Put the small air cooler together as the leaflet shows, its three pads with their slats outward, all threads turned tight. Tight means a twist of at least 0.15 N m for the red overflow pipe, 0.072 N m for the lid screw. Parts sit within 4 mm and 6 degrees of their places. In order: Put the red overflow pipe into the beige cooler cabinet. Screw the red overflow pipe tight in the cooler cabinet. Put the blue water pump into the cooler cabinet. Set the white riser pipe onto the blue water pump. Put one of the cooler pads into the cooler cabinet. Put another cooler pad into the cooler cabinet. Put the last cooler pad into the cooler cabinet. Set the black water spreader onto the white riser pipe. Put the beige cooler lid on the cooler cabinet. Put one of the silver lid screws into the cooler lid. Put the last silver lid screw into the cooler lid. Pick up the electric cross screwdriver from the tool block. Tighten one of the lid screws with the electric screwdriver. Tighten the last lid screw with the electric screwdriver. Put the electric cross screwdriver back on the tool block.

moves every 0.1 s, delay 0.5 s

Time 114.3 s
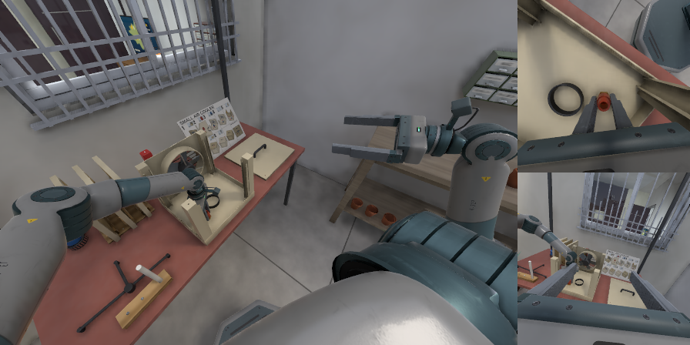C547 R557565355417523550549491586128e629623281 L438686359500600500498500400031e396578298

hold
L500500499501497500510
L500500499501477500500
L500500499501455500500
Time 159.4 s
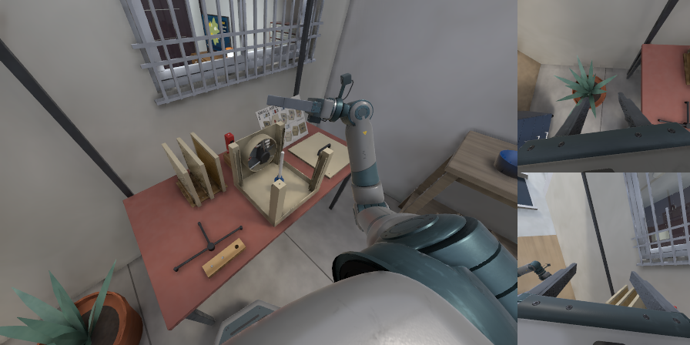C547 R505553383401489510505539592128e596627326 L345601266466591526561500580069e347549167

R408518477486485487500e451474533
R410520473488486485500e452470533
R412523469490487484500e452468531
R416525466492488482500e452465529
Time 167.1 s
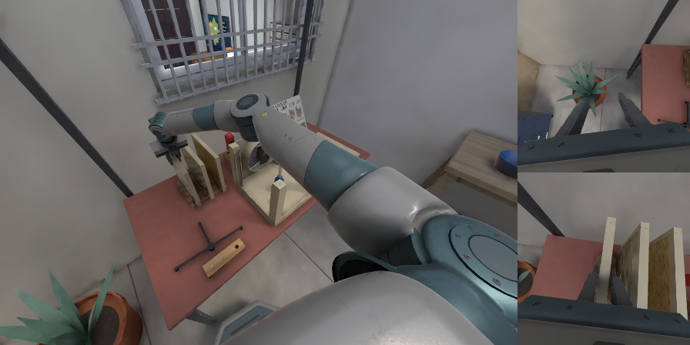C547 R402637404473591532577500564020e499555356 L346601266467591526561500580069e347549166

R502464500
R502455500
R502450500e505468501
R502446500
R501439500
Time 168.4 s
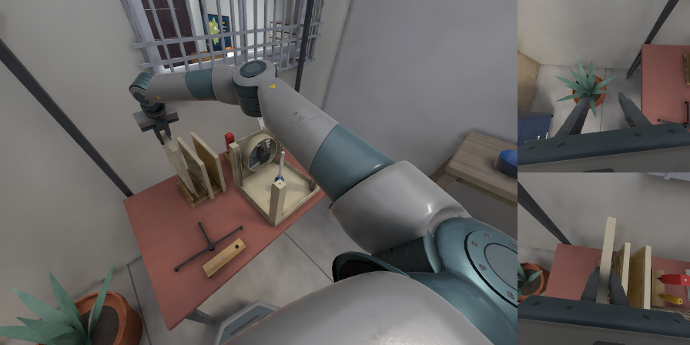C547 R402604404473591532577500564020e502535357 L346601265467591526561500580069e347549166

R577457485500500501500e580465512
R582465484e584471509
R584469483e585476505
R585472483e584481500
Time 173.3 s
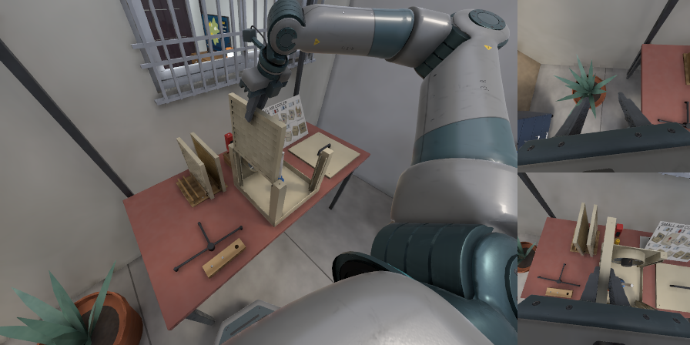C547 R495570385471590534577500564020e599517354 L345601266467591526561500580069e347549167

R501562499e498526508
R501566499e496530509
R501567498e495531509
R501568498e494532509
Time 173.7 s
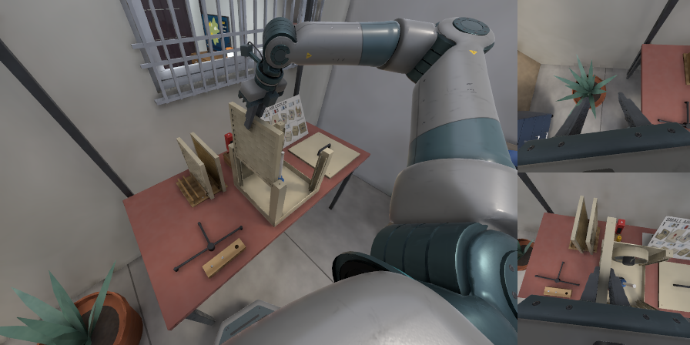C547 R494579386473591532577500564020e597520356 L346601266467591526561500580069e347549166

R501568498e494530508
R501567498e491532508
R501562498e491529507
R501555498e491527506
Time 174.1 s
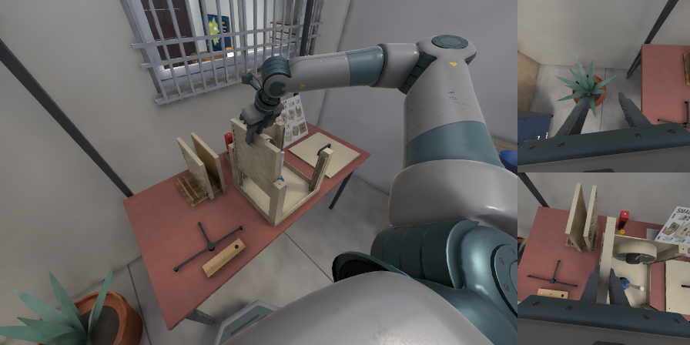C547 R494597386473591532577500564020e596527359 L346601266467591526561500580069e347549166

R501542498e495519504
R501530498
R501521498
R501515498
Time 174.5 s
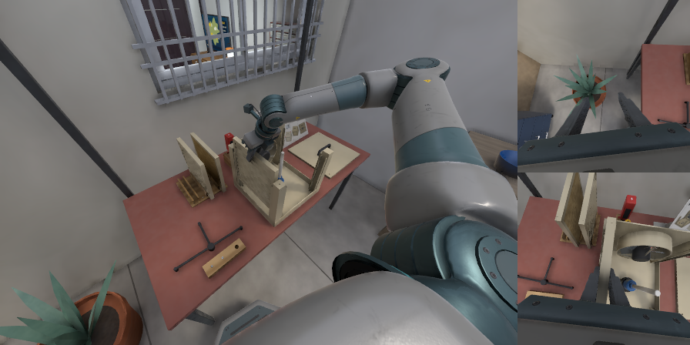C547 R494618386473591532577500564020e594537361 L346601266467591526561500580069e347549166

R501511499
hold
hold
hold
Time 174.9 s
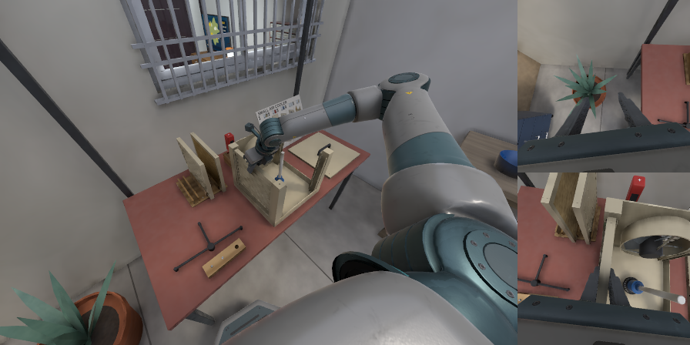C547 R494633386473591532577500564020e592545363 L346601266467591526561500580069e347549166

R500502499500500500530
hold
hold
hold
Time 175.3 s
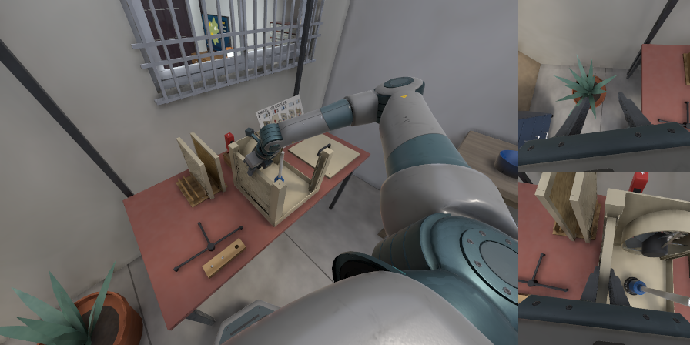C547 R494637386473591532577500564020e592547363 L346601266467591526561500580069e347549166

hold
hold
R501499499
R504491496
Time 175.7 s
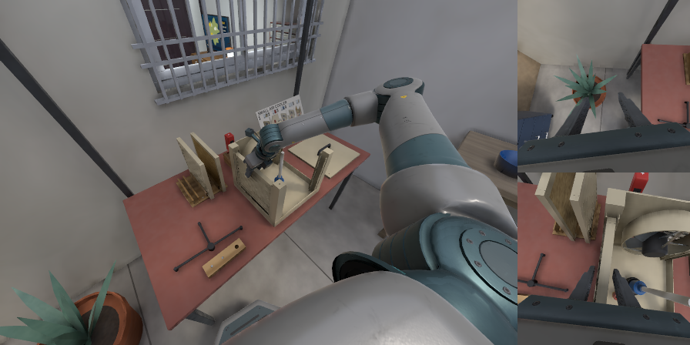C547 R494638386473591532577500564050e591547363 L345601266467591526561500580069e347549167

R506480493
R507465490
R503454491e510474494
R487448503e494469500
R469449517e473468507
R451454530e454471513
R441461537500500500503e443476515
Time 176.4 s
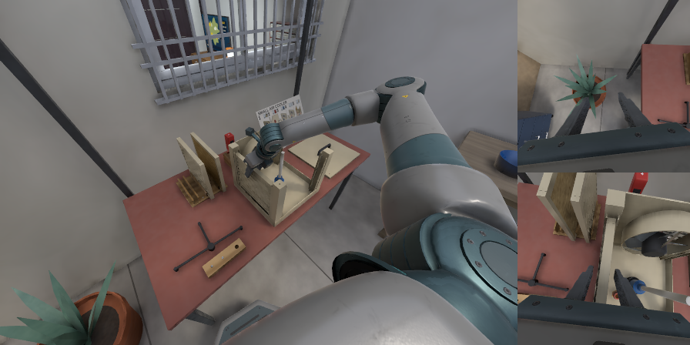C547 R495636386473591532577500564050e593546363 L346601266467591526561500580069e347549166

R435472542e436483515
R432482544
R430490545
R429498545
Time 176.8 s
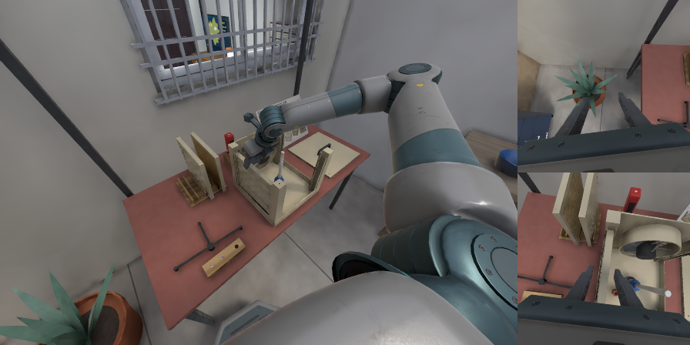C547 R492620386473591532577500564050e592538363 L345600266466591526561500580069e347549167

R430509544
R433520543502499501503
R440531538e430526500
R449536533
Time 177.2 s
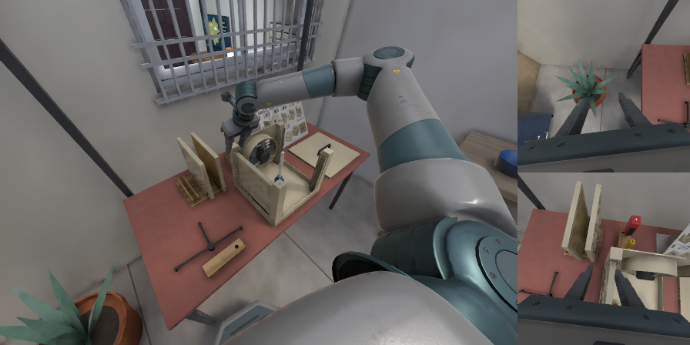C547 R473610398474591531577500564053e573532367 L346601266466591526561500580069e347549167

R462533526
R473526519
R485517511
hold
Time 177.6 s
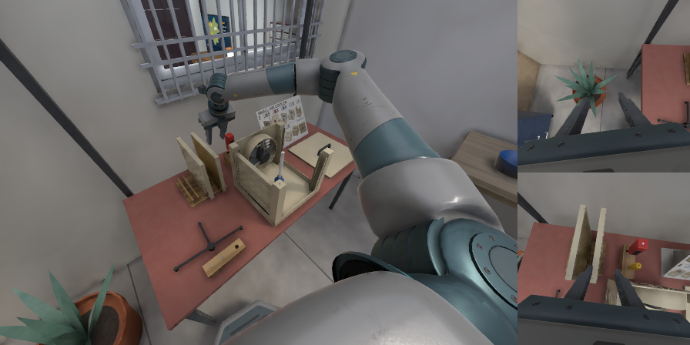C547 R451611412474591531577501564055e550535370 L346601266466591526561500580069e347549167

R499504502
hold
R501501500
hold
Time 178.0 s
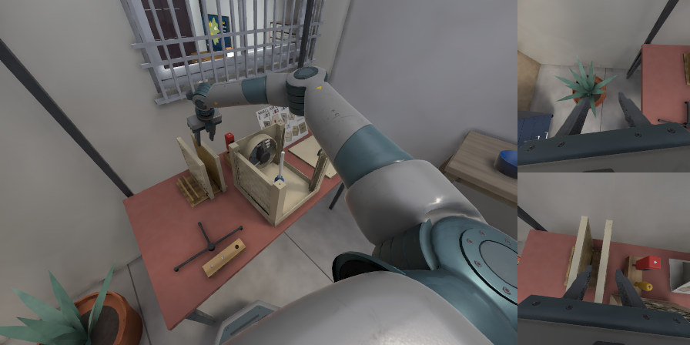C547 R437621421473591531577500564056e532544369 L346601266467591526561500580069e347549166

R500502500
R499509503
R496517506500501500500
R494526510
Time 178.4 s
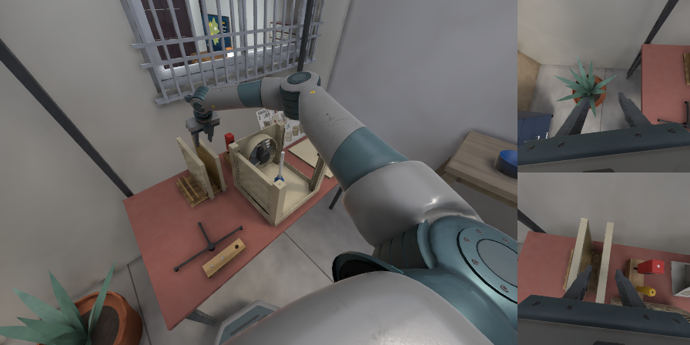C547 R435623423473591532577500564056e530546368 L346601266467591526561500580069e347549166

R492530511
R493527510
R495522507
R497516505501500500500
R498513504
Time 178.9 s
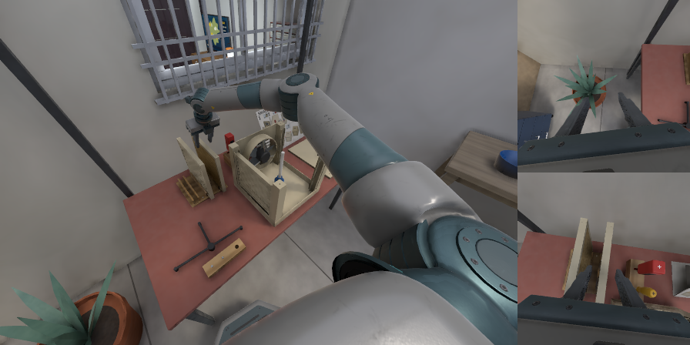C547 R434625424473591532577500564056e529547368 L346601266467591526561500580069e347549166

R498508503
hold
hold
R501501499500500500460
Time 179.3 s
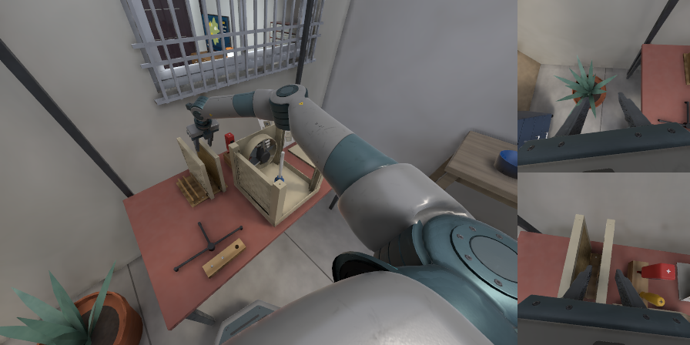C547 R432634427473591532577500564056e523553367 L346601266467591526561500580069e347549166

R502501499500500500460
R501501499500500500460
R501500499500500500480
hold
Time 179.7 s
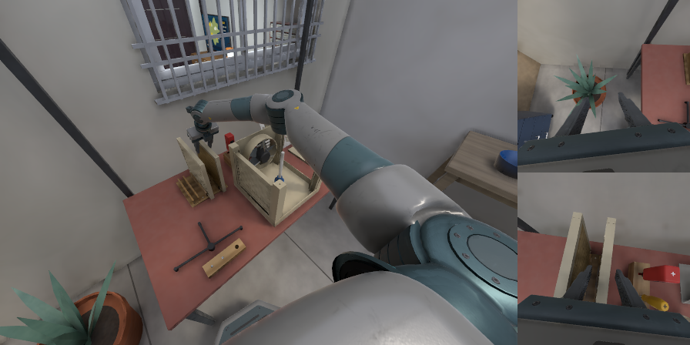C547 R431637428473591533577500564056e521556366 L346601266467591526561500580069e347549166

hold
R502489500
R502478500
R501463500
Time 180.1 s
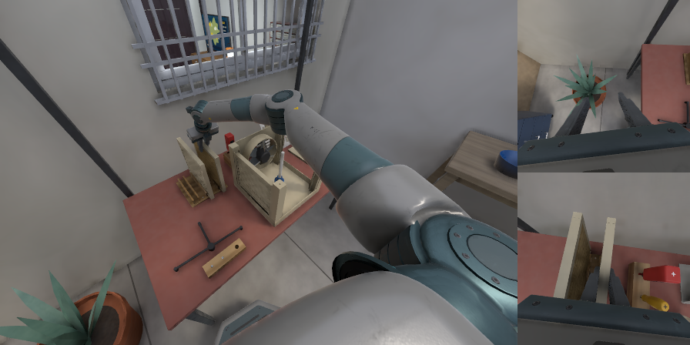C547 R430637428473591533577500564020e521556366 L346601266467591526561500580069e347549166

R501454499
R501447499
R501444499
R501435499
R501426499
R501416499
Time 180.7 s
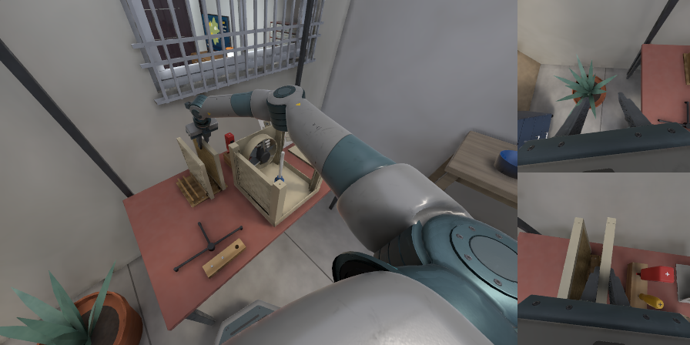C547 R431631428474591532577500564020e522553366 L346601265467591526561500580069e347549166

R502411499
R504409499500500500500e495451489
R507409499
R518412500
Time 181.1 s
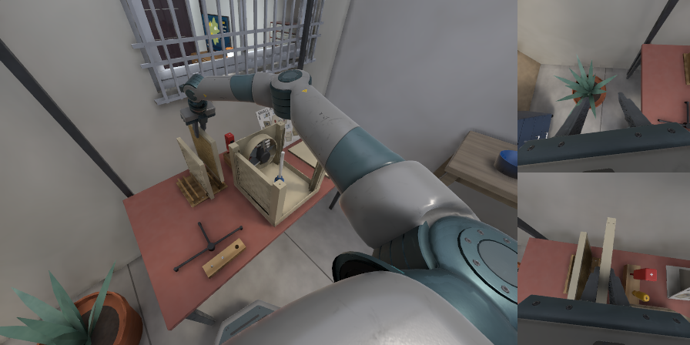C547 R431613428474591532577500564020e523544366 L346601265467591526561500580069e347549166

R532417500500500500500
R551431502
R567446504
R580466505
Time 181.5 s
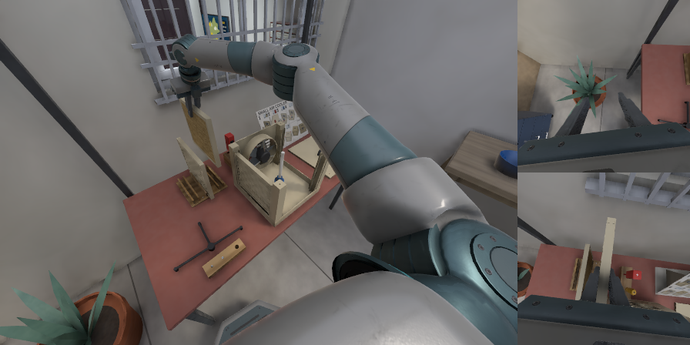C547 R431586428474591532577500564020e523530365 L346601265467591526561500580069e347549166

R588481505499500500500
R592493505
R593499504
R593502504
